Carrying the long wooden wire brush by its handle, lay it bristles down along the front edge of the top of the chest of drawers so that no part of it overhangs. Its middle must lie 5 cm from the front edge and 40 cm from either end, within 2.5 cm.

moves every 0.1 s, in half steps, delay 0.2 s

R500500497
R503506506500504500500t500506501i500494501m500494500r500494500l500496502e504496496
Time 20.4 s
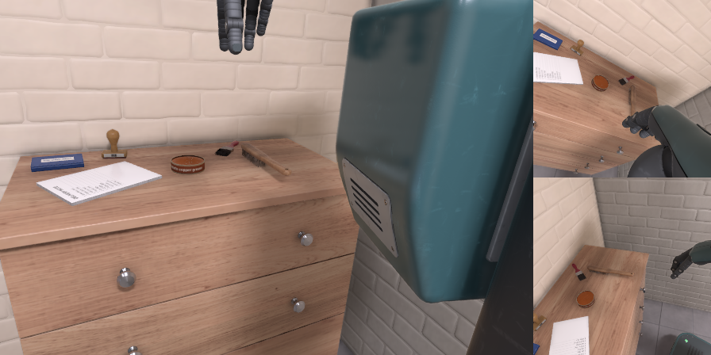C521 R490500367499600500486500599096t515488623i521606624m504606625r487607622l472604602e566438381

R505514523500510500500t500511501i500489501m500488500r500488500l500491504e511488488
R511524544500518500500t500511501i500488501m500488500r500488500e515484481
R512530564500526500500t500512500i500488500m500488500r500488500e512492492
R516538577501530499500t500512500i500489500m500488500r500488500l501495503e504504510
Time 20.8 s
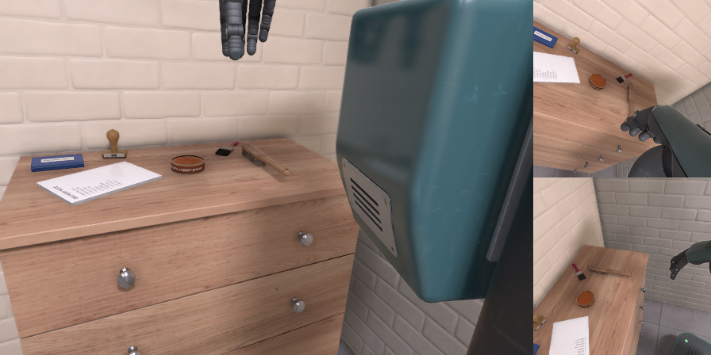C521 R490502370499600500490500600086t515496624i521597626m504598625r488598622l472598605e566437380

R516544589501534499500t500512500i500489500m500488500r500489500l501491503e497518530
R517546593501536499500t500513500i500494500m500496500r500494500l500490503e493536555
R517546596501538501500t500501500i500499500m500499500r500499500e491552573
R517546593501538501500t500505500i500497500m500498500r500499500l500496500e493568587
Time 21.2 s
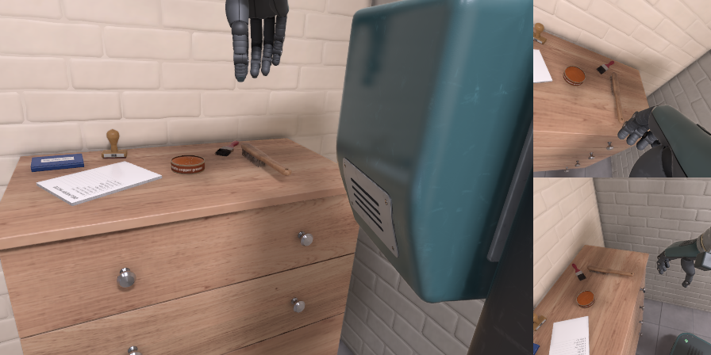C521 R494510386500600500512500599058t515510624i521583626m504583625r488584622l473590609e568438381

R517548593501536499500t501519497i500488499m500492499e494578586
R518548592501536499500t500499500i500499500m500498500e496582579
R517548593501536499500r500499500e500578568
R518546592501538501500t499488501e501578561
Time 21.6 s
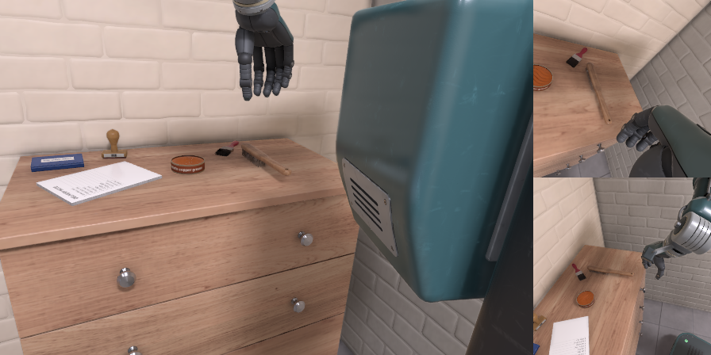C521 R497520406500600500537500593040t515523624i521576625m504579625r488583622l473584609e566450398

R517548593501538499500e500572551
R517548593501538499500t500499500e501574545
R517548593501536499500e497572538
R515550591501536501500e497578535
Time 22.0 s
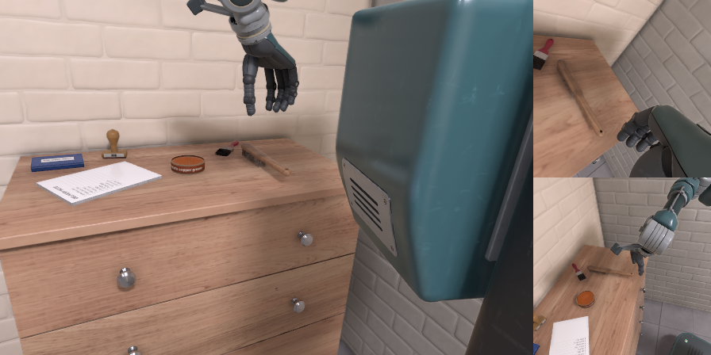C521 R502531428501600500562499578054t515512624i521581626m504581625r488582622l473584609e567469412

R518550592503536500500e493566525
R517550587501536499500e489570521
R516546583501534499500e484568515
R512544573500530500500
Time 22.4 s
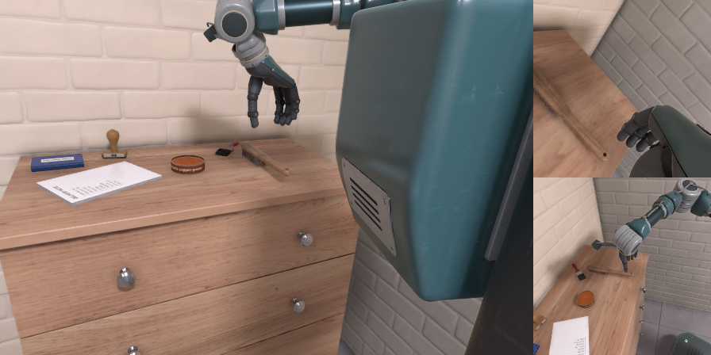C521 R506541447501600501580499560054t515512624i521581626m504581625r488582622l473584609e565484418

R511538560501526501500
R509528546503520500500
R505522533503514500500e482536501
R502514520500508500500e489530499
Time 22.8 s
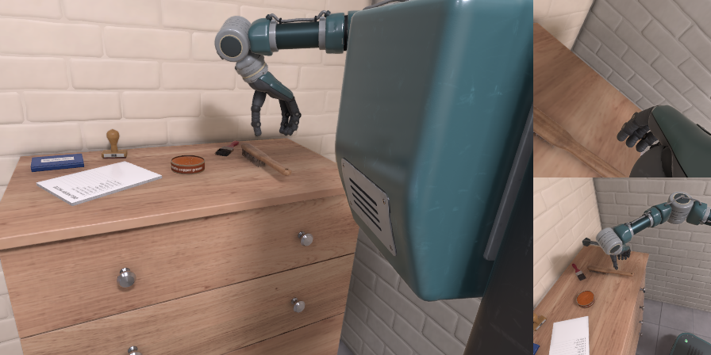C521 R508548459501600500589499545054t515512624i521581626m504581625r488582622l473584609e563492419

R501508507500504500500e494518500
Re499504499
hold
hold
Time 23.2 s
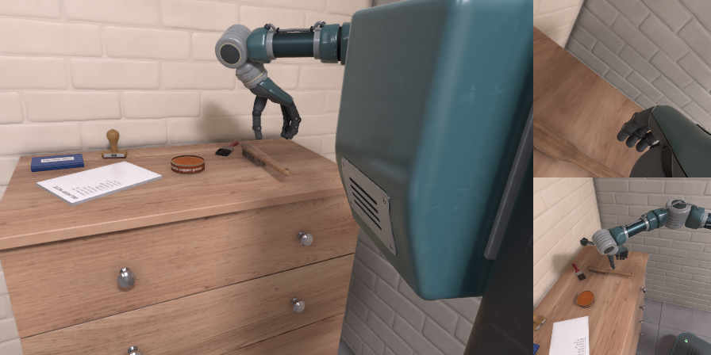C521 R509551463502600500591498541054t515512624i521581626m504581625r488582622l473584609e560497419

hold
hold
hold
R502498496
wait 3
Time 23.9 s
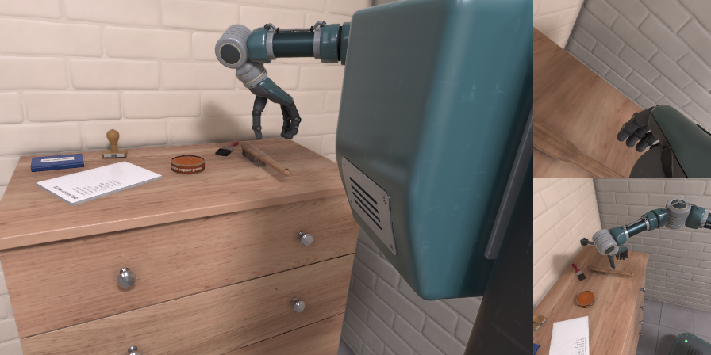C521 R509551463502600501591498541054t515512624i521581626m504581625r488582622l473584609e561497419

R504514499t500504500i500497500m500497500r500497500l500496500
R507530499t500505500i500495500m500495500r500495500l500494500
R510550499t500505500m500495500r500495500
R507560499t500504500i500495500m500495500r500495500l500496500
R503560497t500500499i500499500m500499500r500496500
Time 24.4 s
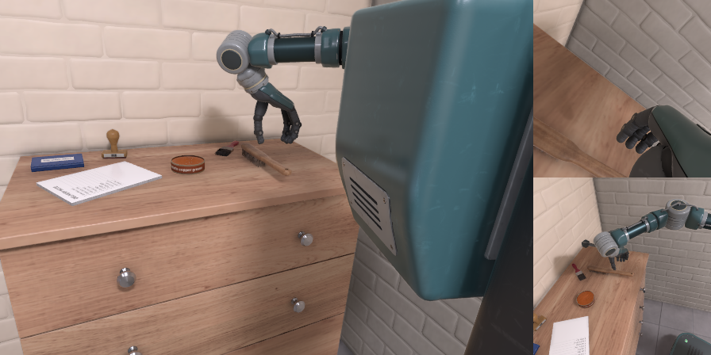C521 R510555463502600501591498541047t515516624i521578626m504578625r488579622l473579609e561498420

R500552497t501511498i500493499m500497499e499546501
R500538497t500501500i500498500m500498500l500499500e499540501
R502528496t500508499i500495499m500497499
R500512497t499497501i500502500m500500501
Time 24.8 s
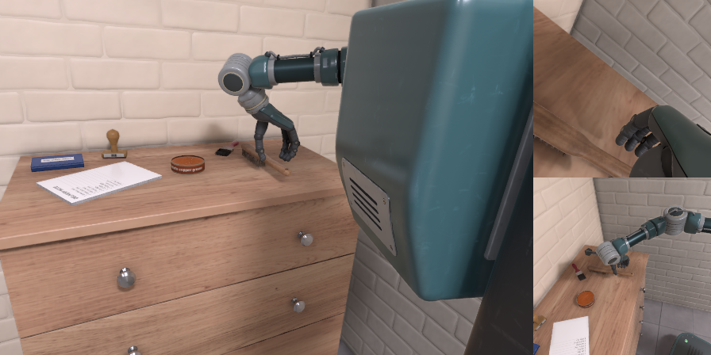C521 R510566463502600501591498541036t515522623i521572625m504574625r488574622l473576609e562505421

R500506497
hold
hold
hold
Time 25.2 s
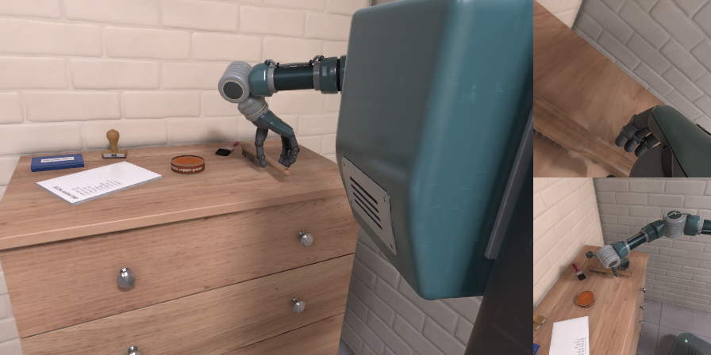C521 R511569463502600501591498541038t515521624i521573625m504574626r488574622l473576609e562509421

R499500499t500506500i500495500m500494499r500494500l500494500
R496500498t500511500i500490500m500488499r500488500l500488500
Rt500512500i500489500m500487500r500488500l500488500
Rt500510500i500489500m500490500r500494500
Rt501506498i500497499m500500499r500496500
Rt502518493i500494497m500498497r500497499
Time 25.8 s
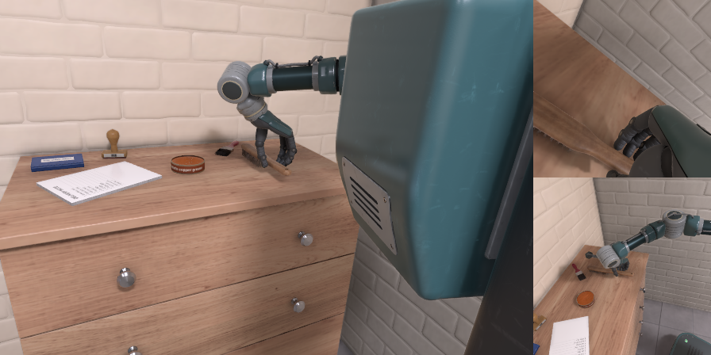C521 R510569463502600501591498541020t515529624i521565625m504564625r488564622l472566609e561509420

Rt503529487i499489495m500495496r500495498
Rt503529488i499487495m500493497r500494498
Ri499483494m501491497l500498500
R500496497
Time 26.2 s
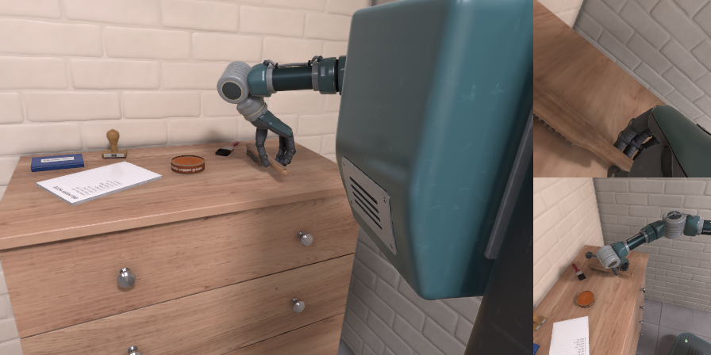C521 R510569463502600501591498541015t516533623i521563625m504563624r487562622l472563609e561509420

R500486497
R500472497t501527488m500493497
R501456499
R501448499
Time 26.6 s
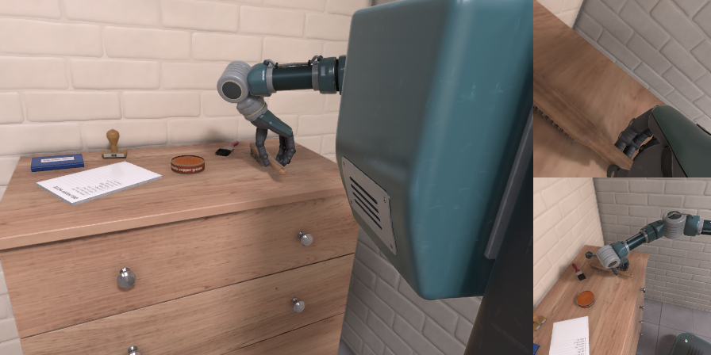C521 R510568463502600501591498541014t517533624i520563625m504562624r487560621l472561609e561508420

R500448497
R500460497t499527489
R500476497
hold
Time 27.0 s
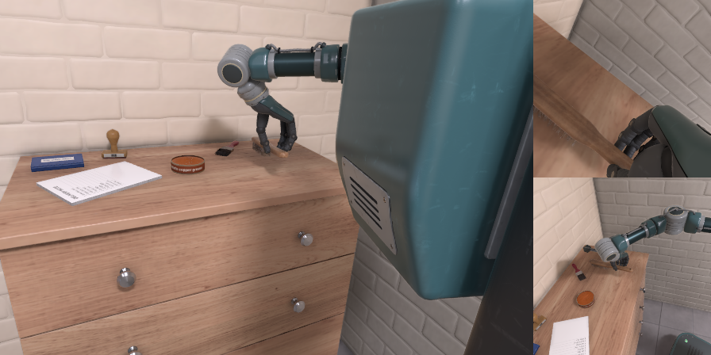C521 R510559463502600500591498541014t517534623i520563625m504562624r487560621l472561609e562504421

hold
hold
R496494490501494501500
R492490483501486501500t498527488
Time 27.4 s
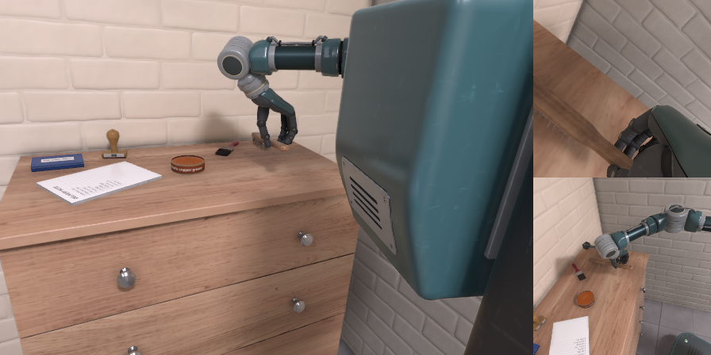C521 R510557463502600500591498541014t517534624i520563625m504562624r487560621l472561609e562503420

R488486475501478501500
R486488472501472501500e514482504
R483488469503466503500
R482490465503462503500
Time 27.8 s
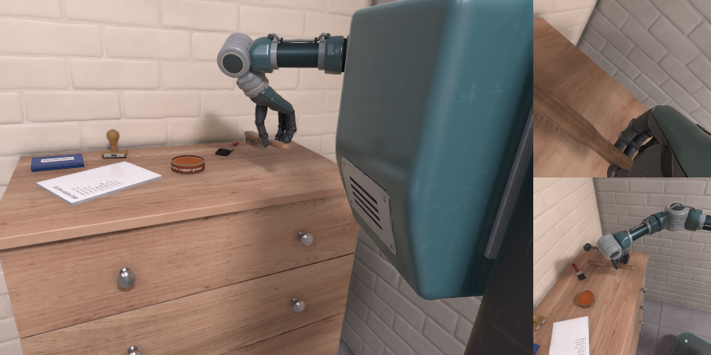C521 R508555460501600501586499550014t516534624i520563625m504562624r487560621l472561609e564502421

R483492467501462504500
R483492469500462503500t497526488r501496499
R483494472500462503500
R484496471503462503500
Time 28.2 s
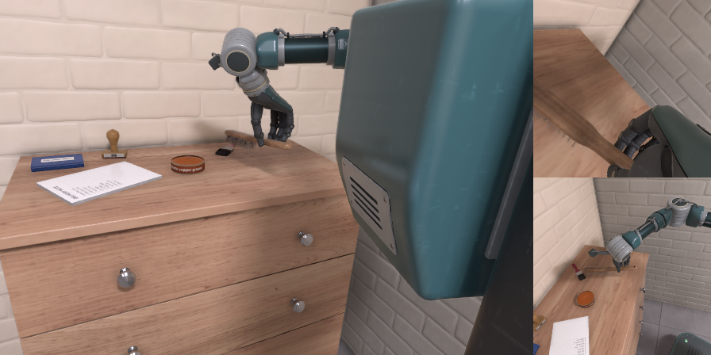C521 R504553453499600501568500573014t516534624i520563625m504562624r487560621l472561609e569498422

R484498471503460503500
R486496472501460504500e522488504
R486496472501462504500
R486498472501462504500
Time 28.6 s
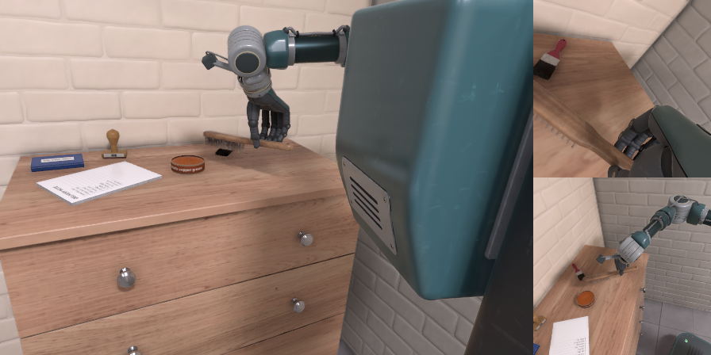C521 R501553448497600502549500587014t515533623i520563625m504562624r487561622l472561609e572497423

R484500474500462503500
R484502474500462503500
R486502472503462503500
R486504472503460503500
